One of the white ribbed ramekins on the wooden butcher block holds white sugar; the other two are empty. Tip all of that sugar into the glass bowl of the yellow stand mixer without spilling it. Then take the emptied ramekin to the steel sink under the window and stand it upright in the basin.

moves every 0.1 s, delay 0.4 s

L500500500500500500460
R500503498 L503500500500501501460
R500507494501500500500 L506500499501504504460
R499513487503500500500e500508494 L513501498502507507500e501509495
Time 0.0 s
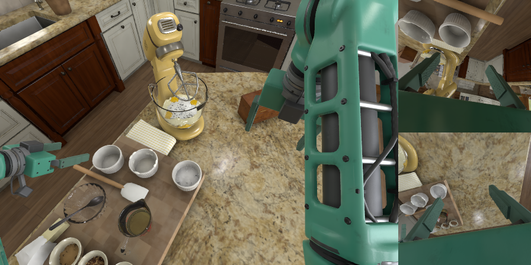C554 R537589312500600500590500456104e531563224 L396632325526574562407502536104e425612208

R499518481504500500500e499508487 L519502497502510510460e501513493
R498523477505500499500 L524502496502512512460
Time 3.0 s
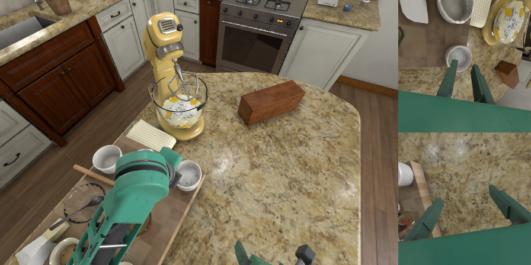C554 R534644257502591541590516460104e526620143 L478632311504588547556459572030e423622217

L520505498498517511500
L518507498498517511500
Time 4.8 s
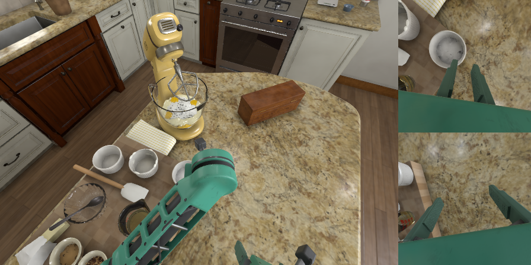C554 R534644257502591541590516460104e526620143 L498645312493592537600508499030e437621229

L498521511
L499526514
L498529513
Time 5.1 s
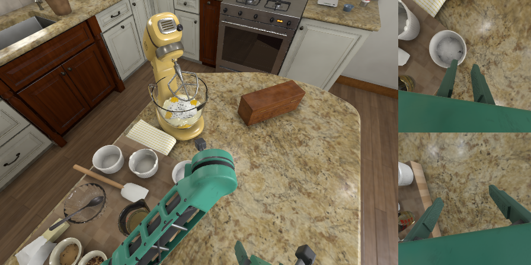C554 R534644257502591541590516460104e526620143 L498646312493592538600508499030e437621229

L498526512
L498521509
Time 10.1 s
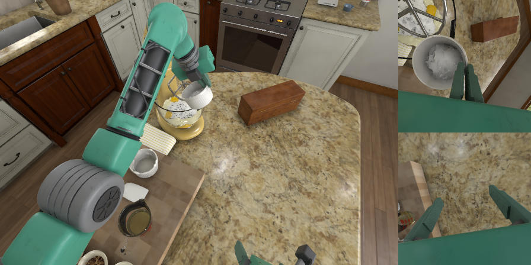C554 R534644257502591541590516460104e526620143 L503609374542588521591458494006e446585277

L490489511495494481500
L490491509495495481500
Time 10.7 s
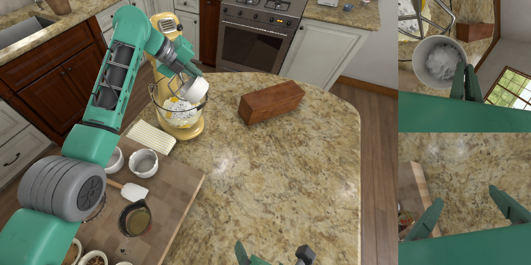C554 R534644257502591541590516460104e526620143 L497604380569570518570429509006e436586280

L489495504498495485500
L490496503498496486500
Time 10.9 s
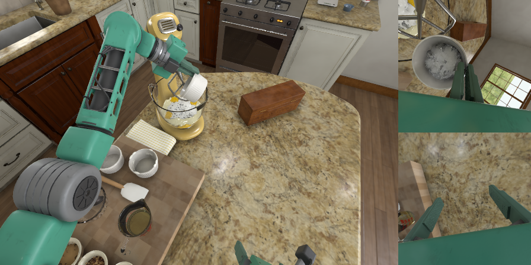C554 R534644257502591541590516460104e526620143 L495602382578559518557419515006e431589280

L491498503498497487500
L491497503498497488500
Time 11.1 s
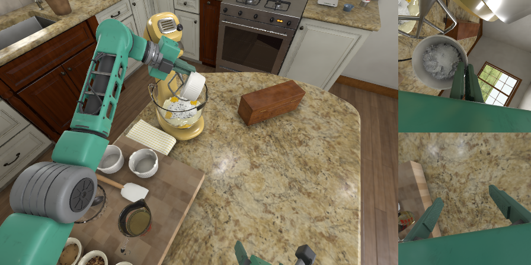C554 R534644257502591541590516460104e526620143 L493601383583553519550415517006e430590280

L491498503498497489500
L492498502499497489500
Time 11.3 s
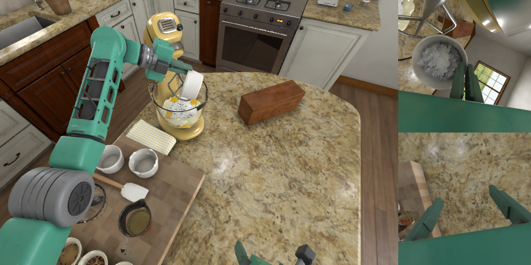C554 R534644257502591541590516460104e526620143 L491600384588543522539410520006e427594278

L492499502499498489500
L492499501499498489500
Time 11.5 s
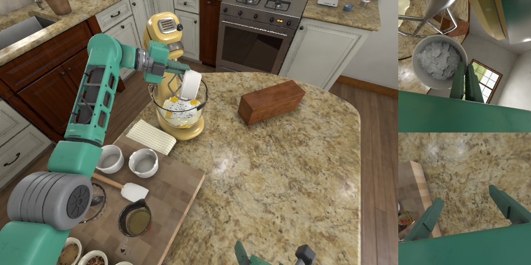C554 R534644257502591541590516460104e526620143 L489600384590536523531408522006e425596277

L491499501499499489500
L492499501499500489500
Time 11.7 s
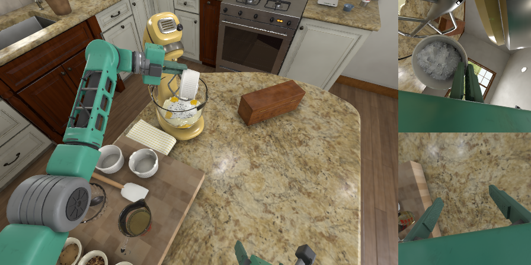C554 R534644257502591541590516460104e526620143 L487599384592530525524406524006e424598276

L491499502499500488500
L491499502499500488500
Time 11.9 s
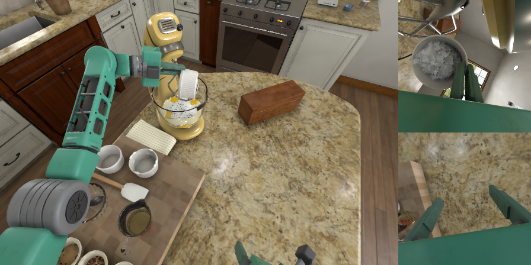C554 R534644257502591541590516460104e526620143 L486599385594525525518405524006e424599276

L491499501499500489500
L491500501498500489500
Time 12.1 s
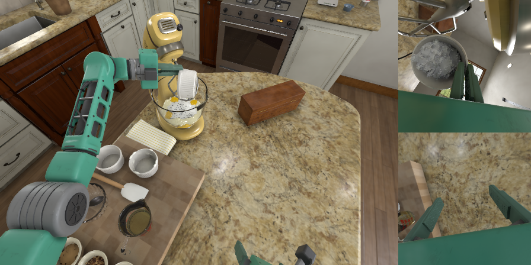C554 R534644257502591541590516460104e526620143 L484599385595518526511404525006e423600275

L491499501499500489500
L491499501499500488500
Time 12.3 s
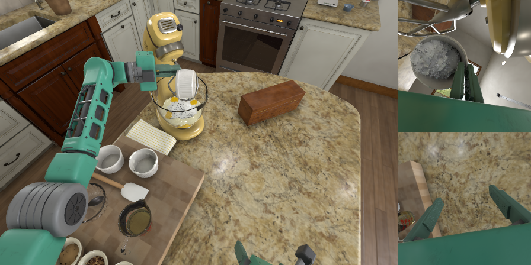C554 R534644257502591541590516460104e526620143 L483599385596511526504403525006e422601275

L492499501499500489500
L492499501499500489500
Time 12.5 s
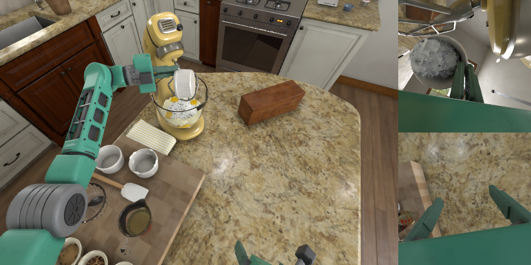C554 R534644257502591541590516460104e526620143 L480599385597502526495404526006e421603275

L491499501499500489500
L491499501499500488500
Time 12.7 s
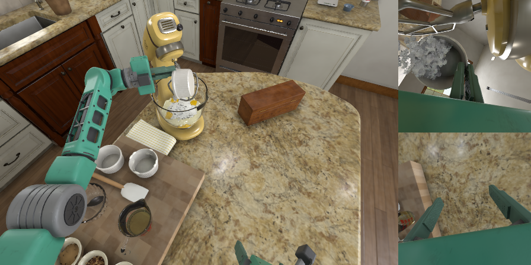C554 R534644257502591541590516460104e526620143 L479599385597497526490404527006e420603275

L491499501499500488500
L491498502499500488500
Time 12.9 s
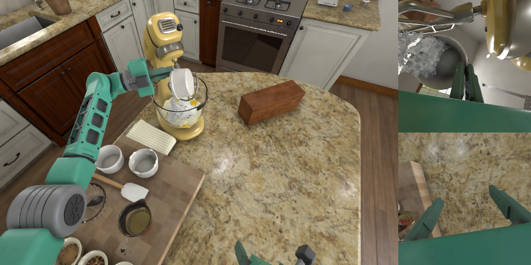C554 R534644257502591541590516460104e526620143 L477599386596490526483405527006e420604275

L491497502498500488500
L490498501498500488500
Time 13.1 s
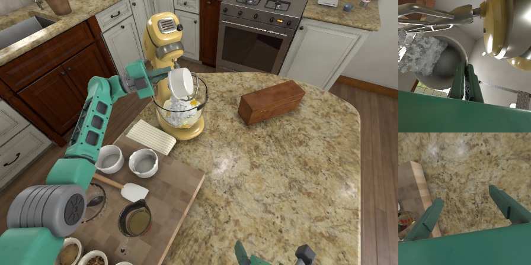C554 R534644257502591541590516460104e526620143 L475599386595481526474408528006e419605275

L491498501499500488500
L492499501499500489500
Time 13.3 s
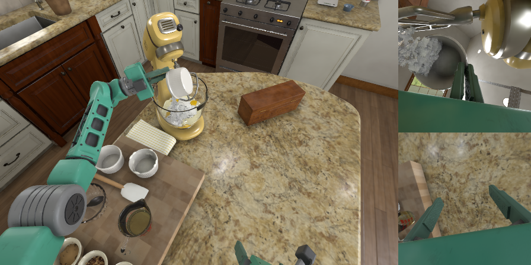C554 R534644257502591541590516460104e526620143 L474599386594476526469409528006e419605275

L494498501499500491500
hold
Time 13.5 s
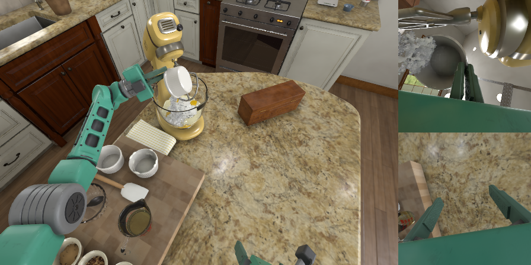C554 R534644257502591541590516460104e526620143 L472598386591469526462412529006e419606276

L499499500500500498500
hold
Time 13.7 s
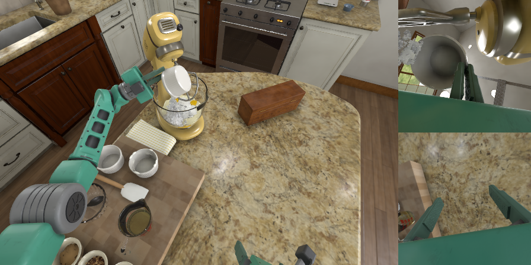C554 R534644257502591541590516460104e526620143 L470598386589462527455416530006e418606276

hold
L500500500
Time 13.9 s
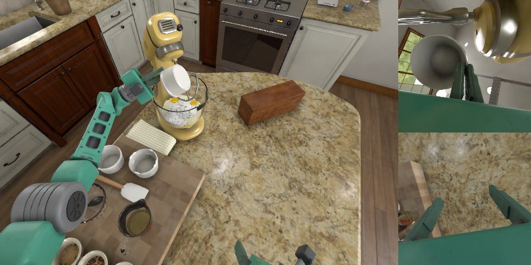C554 R534644257502591541590516460104e526620143 L469598386586458527451419530006e419606277

hold
hold
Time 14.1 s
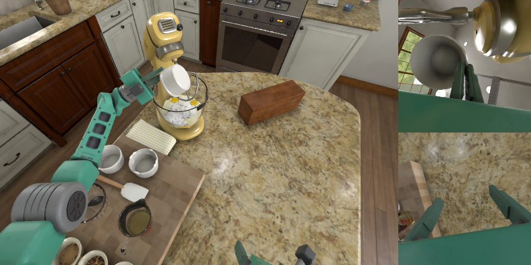C554 R534644257502591541590516460104e526620143 L469598386586457527450419530006e419606277

L501496497500500503500
L503493494501500507500
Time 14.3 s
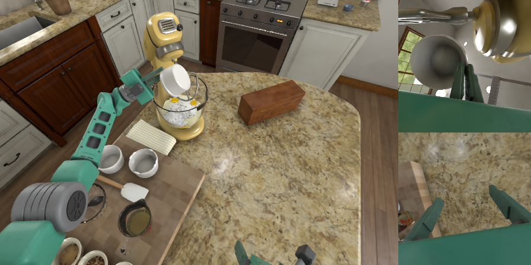C554 R534644257502591541590516460104e526620143 L469598386586457527450419530006e419606277

L505489489502501512500
L505488487502501515500
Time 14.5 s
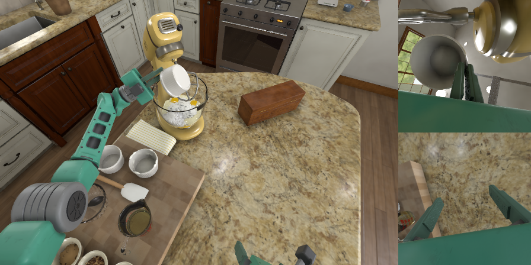C554 R534644257502591541590516460104e526620143 L469598386586457527450419530006e419606277

L504486485502501518500
L503488484502500520500
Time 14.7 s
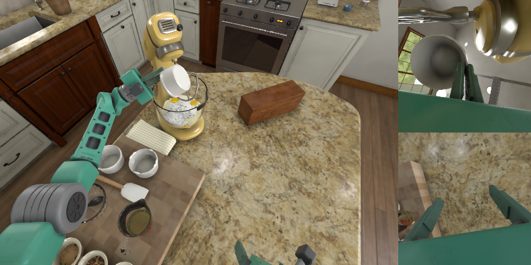C554 R534644257502591541590516460104e526620143 L469598386587459527452417530006e418607276

L501490483502501521500
L498493483502501521500
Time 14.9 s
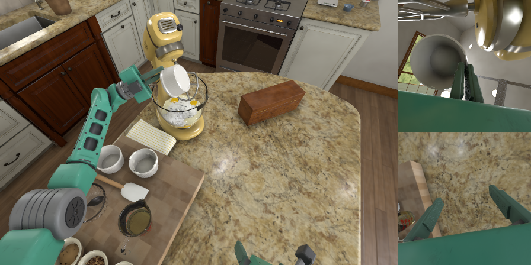C554 R534644257502591541590516460104e526620143 L470596383591467526460413529006e418608274

L495495484502501521500
L493497484503501521500
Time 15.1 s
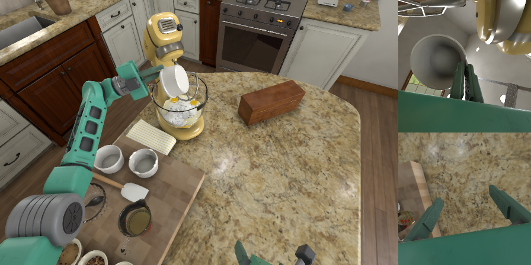C554 R534644257502591541590516460104e526620143 L471593380594479525472408529006e418608271

L492500485503501521500
L490502485502501520500
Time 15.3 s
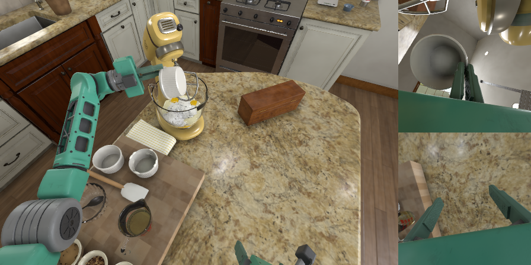C554 R534644257502591541590516460104e526620143 L471592377597492524485405528006e417608268

L488504485502501520500
L485505485502501521500
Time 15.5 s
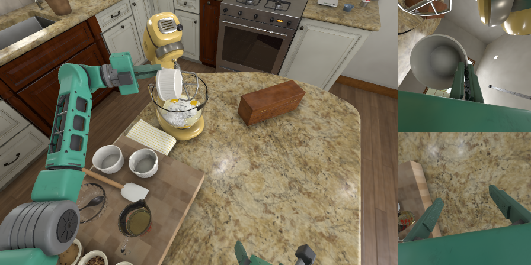C554 R534644257502591541590516460104e526620143 L470591374597506524500403526006e417608267

L484507486503501521500
L482508487503501521500
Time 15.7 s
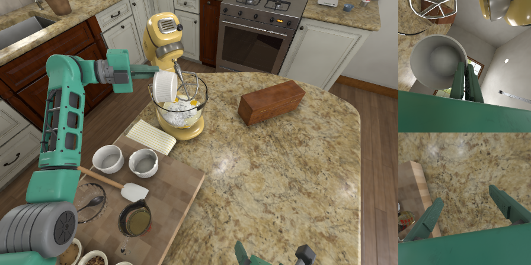C554 R534644257502591541590516460104e526620143 L468591370594523524517404524006e417606266

L481511486503501521500
L479511487503501521500
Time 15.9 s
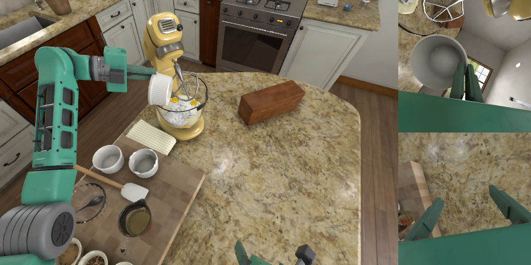C554 R534644257502591541590516460104e526620143 L465592367591535524530407523006e417605265

L478513487502501521500
L477513488502501521500
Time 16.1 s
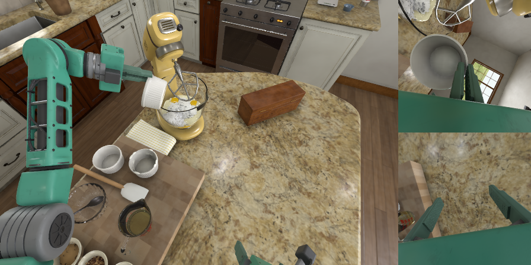C554 R534644257502591541590516460104e526620143 L463594365586545524540411521006e417604264

L476515488503501521500
L475516488503501521500
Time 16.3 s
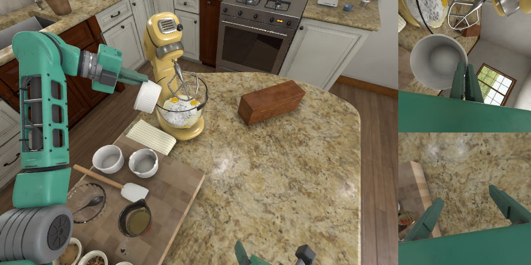C554 R534644257502591541590516460104e526620143 L459596362579556525553417519006e417604263

L474517489503501521500
L473517490503501521500
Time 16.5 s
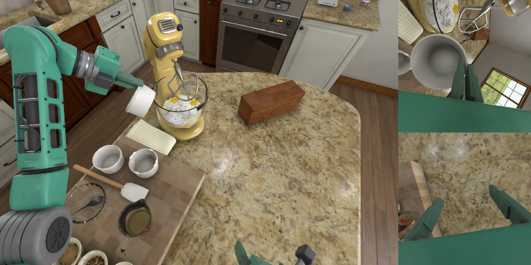C554 R534644257502591541590516460104e526620143 L455598360571566525564425518006e417603262

L472517490503501521500
L472518490503501521500
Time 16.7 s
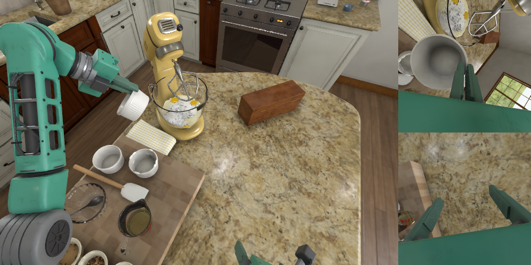C554 R534644257502591541590516460104e526620143 L450601358561575526574435516006e418603261

L473517491503500521500
L472518491503500522500
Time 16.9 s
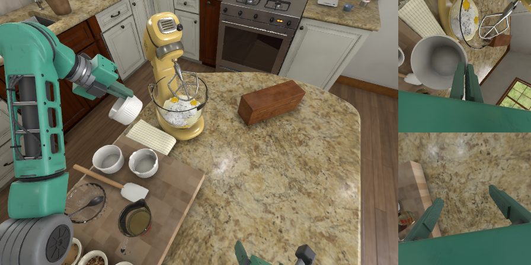C554 R534644257502591541590516460104e526620143 L445605355550582528583445514006e418604259

L472517492503501522500
L472518492503501521500
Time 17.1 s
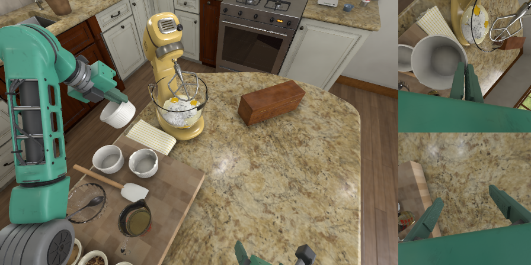C554 R534644257502591541590516460104e526620143 L439608353538588529589457513006e419605257

L474516493503501520500
L477514494503500518500
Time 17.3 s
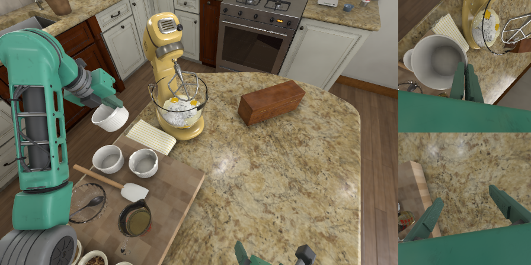C554 R534644257502591541590516460104e526620143 L434612352525592531595470512006e420607255

Re500499500 L483510496503500514500e504517494
L488506497502500510500
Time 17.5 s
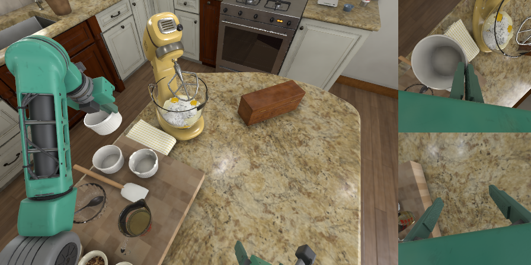C554 R534644257502591541590516460104e526620143 L427616350508594533599487510006e421612252

L494503499
hold
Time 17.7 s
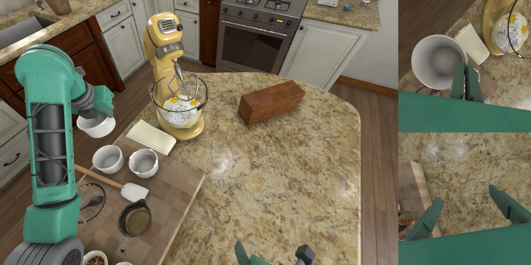C554 R534644257502591541590516460104e526620143 L424618348500594534599497510006e422614251

hold
L500499500500500501500
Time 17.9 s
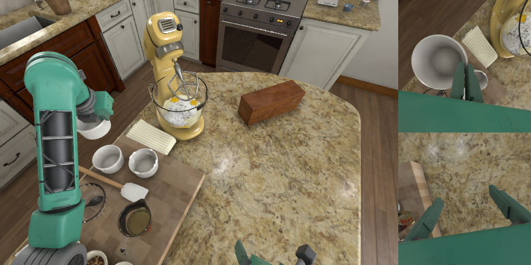C554 R534643257502591541590516460104e526619143 L420620348491593536599505510006e423616249

hold
hold
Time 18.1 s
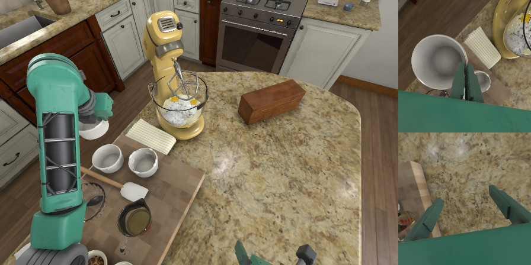C554 R534643257502591541590516460104e526619143 L419620347489592537599508510006e423618249

hold
B500501500
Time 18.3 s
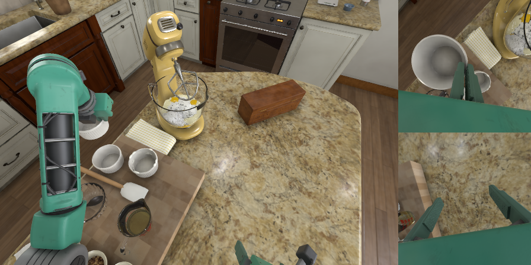C554 R534643257502591541590516460104e526619143 L419620347489592537599508510006e423618249

B501505500
B503511501
